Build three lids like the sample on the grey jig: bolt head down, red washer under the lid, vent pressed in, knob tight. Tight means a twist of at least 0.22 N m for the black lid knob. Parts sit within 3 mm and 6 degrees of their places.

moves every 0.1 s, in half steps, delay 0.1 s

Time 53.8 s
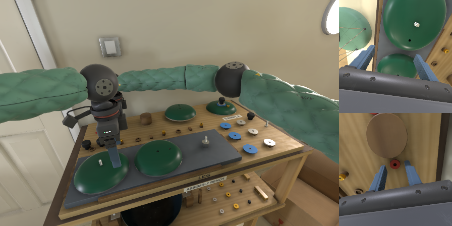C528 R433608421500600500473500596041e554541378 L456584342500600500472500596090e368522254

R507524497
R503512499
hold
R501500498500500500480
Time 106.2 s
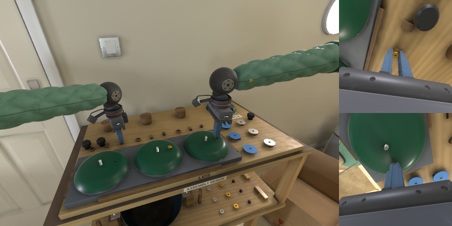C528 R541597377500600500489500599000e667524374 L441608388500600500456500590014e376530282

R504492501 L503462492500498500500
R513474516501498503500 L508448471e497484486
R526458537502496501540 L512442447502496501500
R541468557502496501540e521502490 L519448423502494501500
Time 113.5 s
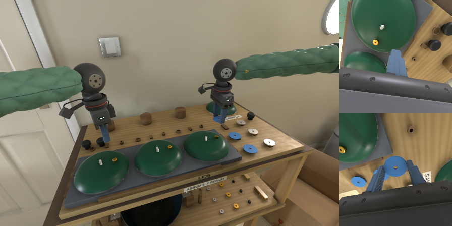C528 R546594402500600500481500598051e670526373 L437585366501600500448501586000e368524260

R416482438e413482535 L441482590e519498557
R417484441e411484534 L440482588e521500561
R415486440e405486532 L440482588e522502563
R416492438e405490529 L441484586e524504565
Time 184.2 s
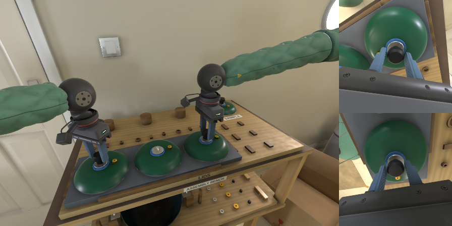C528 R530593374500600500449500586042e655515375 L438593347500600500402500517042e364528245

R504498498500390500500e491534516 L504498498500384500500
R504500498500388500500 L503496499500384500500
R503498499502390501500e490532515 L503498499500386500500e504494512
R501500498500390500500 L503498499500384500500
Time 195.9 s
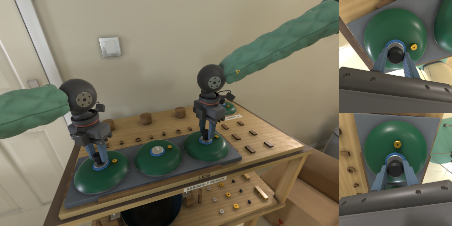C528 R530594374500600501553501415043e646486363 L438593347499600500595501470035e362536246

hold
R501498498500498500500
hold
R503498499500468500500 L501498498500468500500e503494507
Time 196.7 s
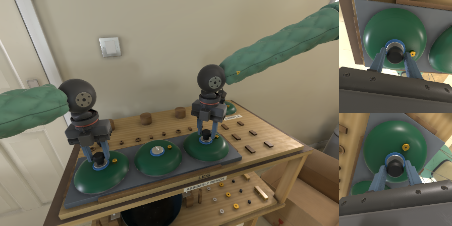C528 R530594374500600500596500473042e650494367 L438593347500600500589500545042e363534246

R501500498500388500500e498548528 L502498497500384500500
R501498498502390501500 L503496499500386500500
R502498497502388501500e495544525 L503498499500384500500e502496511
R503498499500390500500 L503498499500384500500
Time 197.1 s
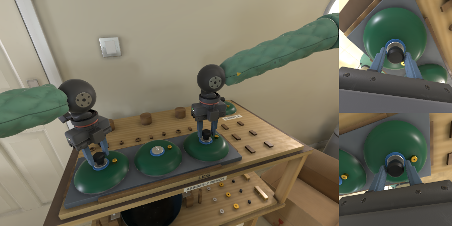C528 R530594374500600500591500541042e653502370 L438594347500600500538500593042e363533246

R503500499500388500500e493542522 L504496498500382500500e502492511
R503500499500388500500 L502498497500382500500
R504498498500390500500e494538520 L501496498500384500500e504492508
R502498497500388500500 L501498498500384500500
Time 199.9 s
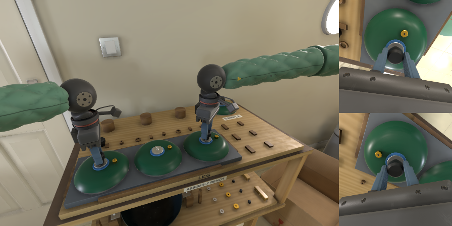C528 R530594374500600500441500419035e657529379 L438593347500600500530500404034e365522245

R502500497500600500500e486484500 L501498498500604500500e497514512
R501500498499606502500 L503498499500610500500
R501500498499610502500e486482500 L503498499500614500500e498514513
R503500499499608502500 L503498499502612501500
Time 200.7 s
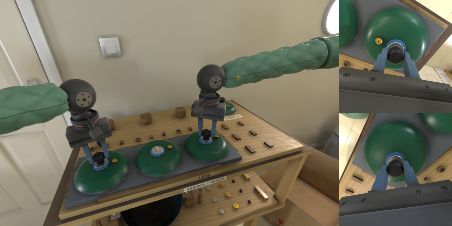C528 R530594374500600500417501555034e656520377 L438593347500600499404500471034e364527245

R503500499502610501500e484478499 L503498499502614501500e498514511
R503500499500610500500 L503498499500614500500
R503500499500610500500e479476498 L503498499500614500500e499512509
R503500499500610500500 L503498499500612500500
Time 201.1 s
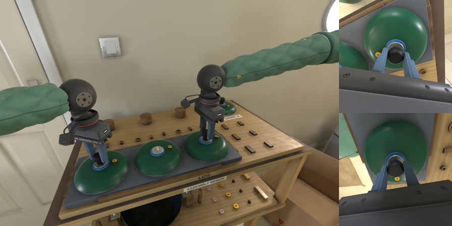C528 R530594374500600499480501598034e655514375 L438593347500600500413500550034e364529246

R503500499503610499500e478474497 L503498499500612500500e499512509
R503500499501608498500 L503498499501612498500
R503500499500610500500e475470497 L503498499501614498500e500512507
R503500499500608500500 L504498501502612501500
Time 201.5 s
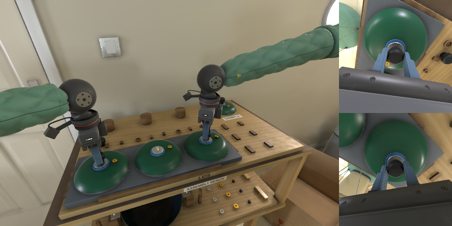C528 R530594374499600499563501578034e654508373 L438594347500600499486501599034e363531246

R504500498501610498500 L506498499502614501500e499510509
R504500498501610498500 L506498499501614498500
R504500498501610498500e470466494 L504498498499616497500e498514506
R504500498498610499500 L504498498501614498500
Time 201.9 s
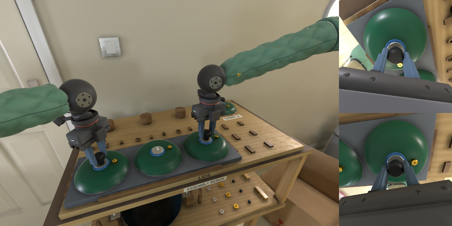C528 R530594374499600500599501511034e652501370 L438594347500600500562500578034e363533246

R504500498498608499500e464464492 L504498498500612500500e499512509
R504500498499610497500 L504498498500612500500
R504500498499610497500 L504498498500614500500e500510510
R504500498499612497500 L504498498501616498500
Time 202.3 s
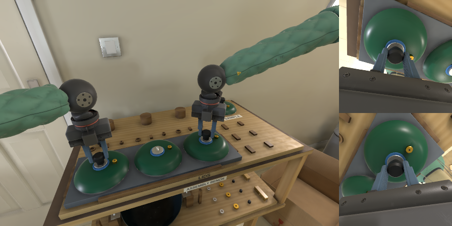C528 R530594374499600500578501437034e649492366 L438594347500600500600500509034e363535246

R504500498498592499500e462468491 L504498498500598500500
R504500498498554499500 L504498498500556500500
hold
R504500498500504500504
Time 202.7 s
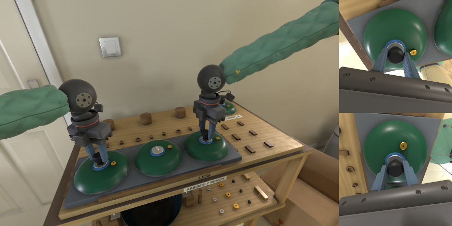C528 R530594374500600500553500415034e647486363 L438594347500600500597500475034e362536246

L504498498500502500504
hold
hold
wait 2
R502500497500514500500
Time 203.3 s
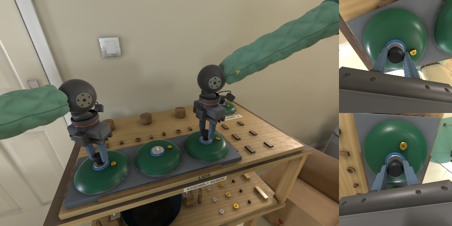C528 R530594374500600500553500415034e647486363 L438594347500600500597500474034e362536246

R502500497500524500500
R504500498500520500500
R504500498498510499500
hold
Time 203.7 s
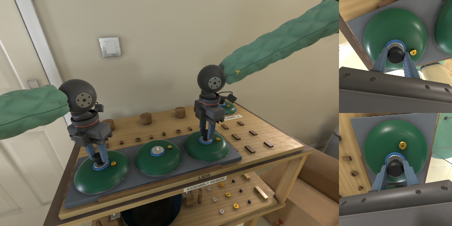C528 R530594374500600500542500409034e646485362 L438594347500600500597500474034e362536246

hold
R504500498500484500500 L504498498500484500500
R504500498500468500500 L504498498500466500500e503498509
R504500498498458499500 L504498498500458500500
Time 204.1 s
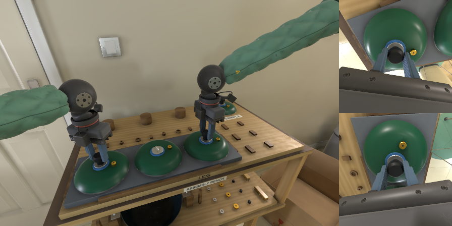C528 R530594374500600500553501415034e647486363 L438594347499600500599501489034e362535246

R504500498500456500500 L504498498500458500500
R504500498500456500500 L504498498498458499500
R504500498500460500514 L504498498498460499514
R504500498498474499500 L504498498500474500500e499500504
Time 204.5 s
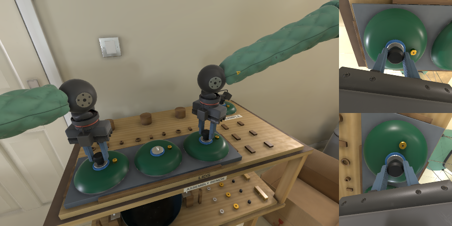C528 R530594374499600500575501433045e649490365 L438594347500600500599500517048e363535246

hold
hold
R500494500 L500496500500500500503
R502480501502506501500 L502484501500494500500
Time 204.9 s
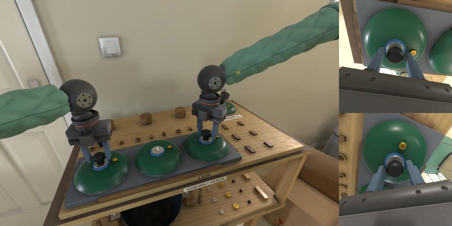C528 R530594374500600500576500435048e649491366 L438594347499600500598501519051e363535246

R505462503502514501500 L501468503500486500500
R513444513500522500500 L497452512500478500500
R518438527500528500500e501478484 L490448525500472500500
R527452545500532500500 L483464546500466500500e511482534
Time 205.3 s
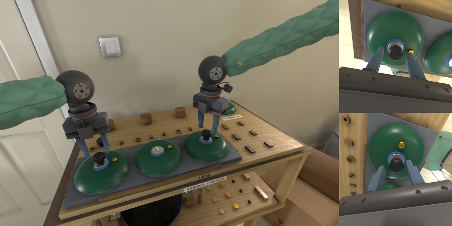C528 R532584377500600500566500425048e652487361 L437586350500600500595500532051e363532247

R532476556500532500500 L473488564500464500500e513486545
R527504545500526500500 L469508573500462500500e513496552
R517520528500520500500 L469522573500462500500e513502555
R508516510 L470528569502462501500e513504552
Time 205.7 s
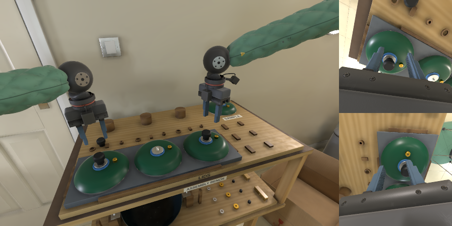C528 R537583386500600500550500414048e655486360 L430586364500600499583500556051e366529255

R504504501 L469530566502462501500e515506556
L471530567502462501500e515508556
L473532564502464501500e517510557
L477536559502466501500e517514557
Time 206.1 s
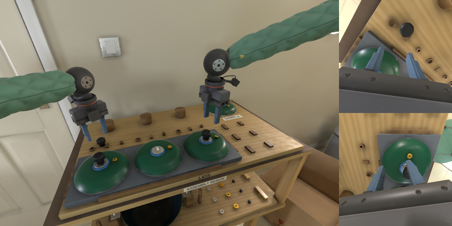C528 R537584386500600500549500413048e655487360 L424593378500600500565500576051e369529265

L479536551500468500500e514516551
L486532534500474500500e511518541
L493528517502482501500e507516529
L499514504
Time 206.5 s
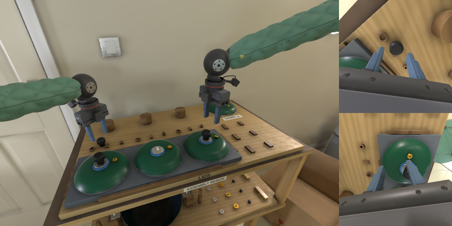C528 R537584386500600500549500413048e655486360 L420601387500600500548500588051e370531270

hold
L504498498500500500500
hold
L503500499
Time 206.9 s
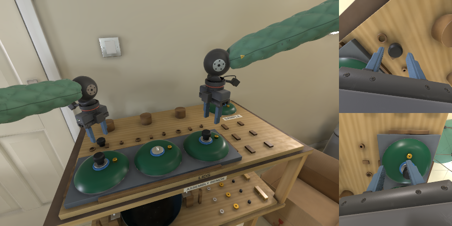C528 R537584386500600500549500413048e655486360 L420601387500600500548500588051e370531271

L504516498
L504530498
L502528497
L501516498500500500477
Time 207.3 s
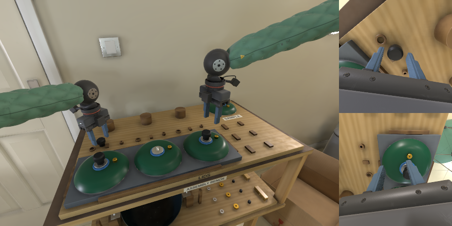C528 R537584386500600500549500413048e655486360 L421606386500600500548500588051e370534271

hold
hold
hold
L504494498502498501500
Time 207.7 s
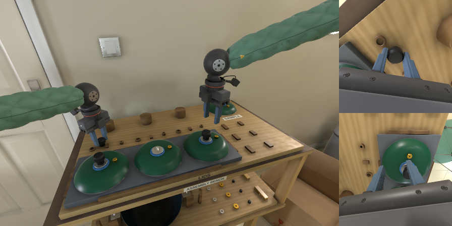C528 R537584386500600500549500413048e655486360 L420607386500600500548500588035e370534271

L504480498502492501500
L508464496500484500490e508488513
L520448492500472500500
L533440487500462500500
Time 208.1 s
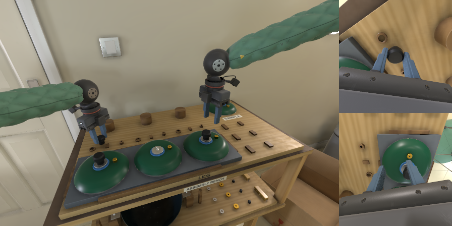C528 R537584386500600500549500413048e655486360 L423600385500600500535500594034e370531270

L552442480500452500500
L567448473500446500500e513474516
L577460468498446499500e517472521
L581466466498444499500e515476520
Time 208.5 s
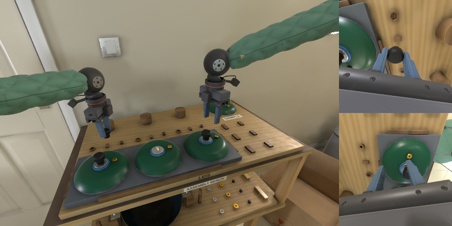C528 R537584386500600500549500413048e655486360 L434591381500600500503500600034e372524271

L583476467500444500500e516480523
L583480467500446500500e516480526
L583484467498446499500e520480531
L584486465498446499500e522480532
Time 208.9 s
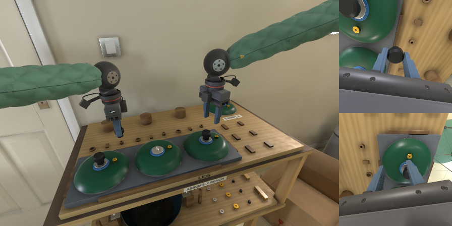C528 R537584386500600500549500413048e655486360 L451587374500600500463500593034e375518274

L584490465500446500500e522480532
L584490465500444500500e525478534
L586492467500444500500e527476535
L584496465500446500500e528476536
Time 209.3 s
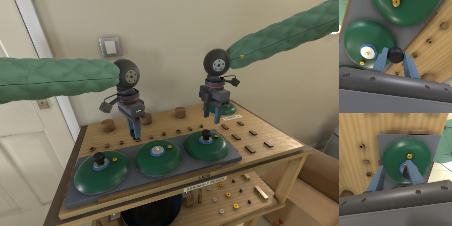C528 R537584386500600500549500413048e655487360 L471586366499600500427499568034e381512279

L577498468501450498500e530476535
L567502473501456498500
L551510479498464499500
L535514485498474499500
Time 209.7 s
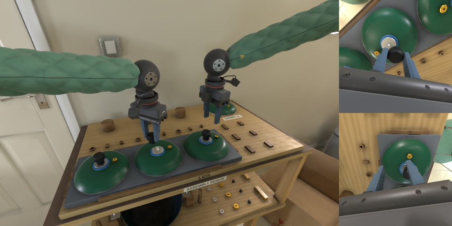C528 R537584386500600500549500413048e655486360 L483587361500600500410500544034e386506284

L519510494500486500500
hold
hold
hold
L502502497500500500500
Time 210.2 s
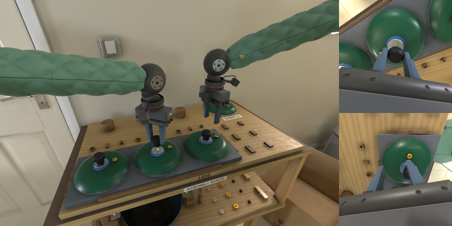C528 R537584386500600500549500413048e655486360 L484588361500600500409500540034e387506285

L502508494
L501510496
L501510498
L503510499
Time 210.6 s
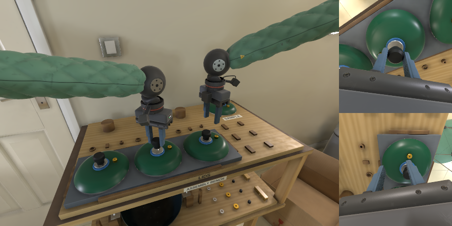C528 R537584386500600500549500413048e655486360 L484591360500600500408500540034e387507286

L504510498
L504506498
hold
hold
L504500498500546500500e496520509
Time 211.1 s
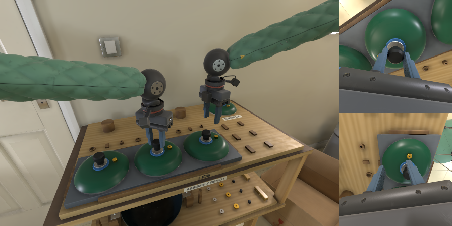C528 R537584386500600500549500413048e655486360 L484592360500600500408500540034e387507286

L504500498500592500500
L502500497500614500500e488540511
L502500497498616499500
L502500497498614499500e490536510
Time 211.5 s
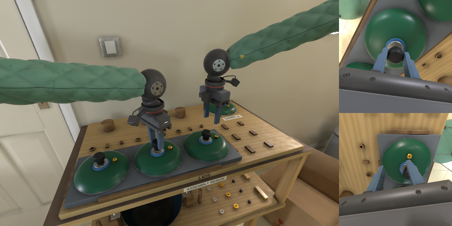C528 R537584386500600500549500413048e655486360 L484592360500600501449499586034e384513287

L504500498500614500500
L504500498500616500500e494536513
L504500498499614502500
L504500498500614500500e494538513
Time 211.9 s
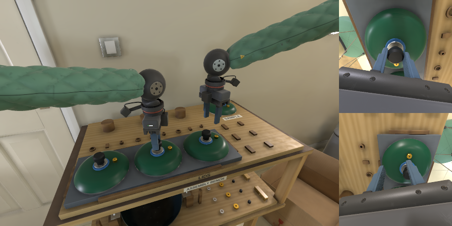C528 R537584386500600500549500413048e655486360 L484592360500600500529500596034e383518288

L502500497500614500500
L502500497500616500500e493534507
L502500497500618500500
L504500498498614499500e494530508
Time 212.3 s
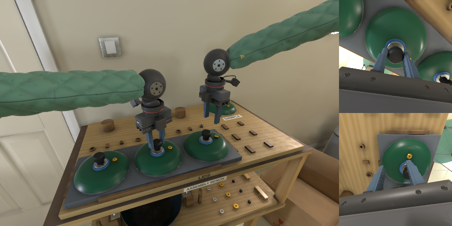C528 R537584386500600500549500413048e655487360 L484592360500600501594500533034e381523289

L502500497497614501500
L502500497499616502500e494528508
L502500497500608500500
L502500497500570500500
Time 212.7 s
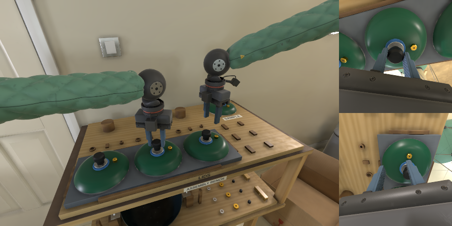C528 R537584386500600500549500413048e655486360 L484592360500600501593500464034e381527289

L502500497500528500500
hold
L504500498497500501500
hold
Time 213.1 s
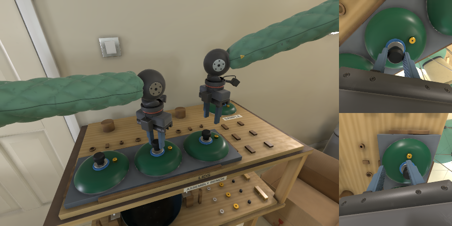C528 R537584386500600500549500413048e655486360 L484592360500600501583500445034e380529290

hold
L502500497500500500510
L502500497500500500508
hold
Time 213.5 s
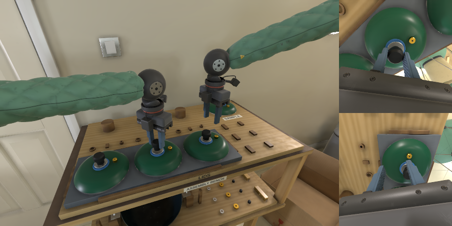C528 R537584386500600500549500413048e655486360 L484592360500600500583500444044e380529290

hold
L503498499500492500500
L504498498500454500500e503494502
L504498498500412500500
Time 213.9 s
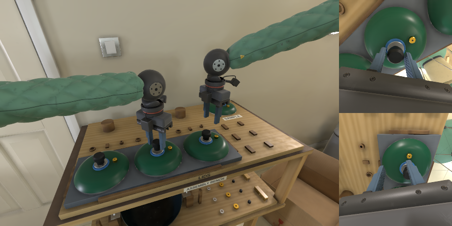C528 R537584386500600500549500413048e655486360 L484593360500600500586500448042e381528289

L503496499500390500500e507490505
L503498499500388500500e505490503
L503496499500386500500
L502498497500388500500e506488502
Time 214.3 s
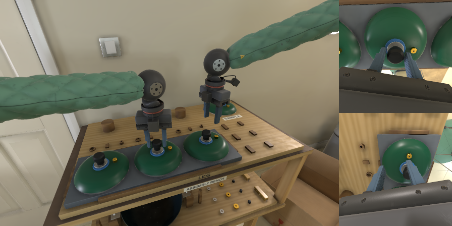C528 R537584386500600500549500413048e655486360 L484593360500600500594500533042e381524289

L501498498500388500500
L503496499500388500500e508484503
L503498499500388500500
L503498499500382500500e509480501
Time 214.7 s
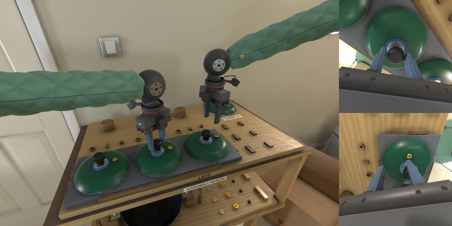C528 R537584386500600500549500413048e655486360 L484592360500600500541499591042e383519288

L502500497500382500500
L502496497500380500500e511480502
L503496499500382500500
L503498499500380500500e512478503
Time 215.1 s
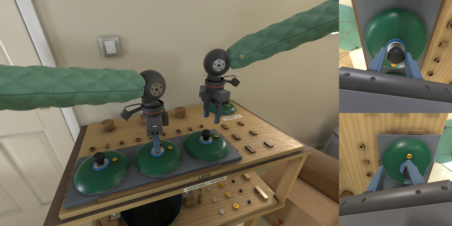C528 R537584386500600500549500413048e655486360 L484593360500600501468500595042e384513287

L503500499498382499500
L504498498498380499500e512478503
L501496498500382500500
L501496498500382500500e516472501
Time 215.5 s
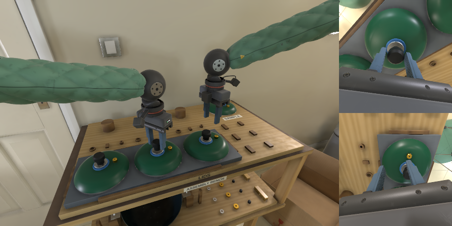C528 R537584386500600500549500413048e655486360 L484593360500600500408500539042e387507286

L502498497500380500500
L504498498500384500500e517476504
L503498499500384500500
L503498499500380500500e519472504
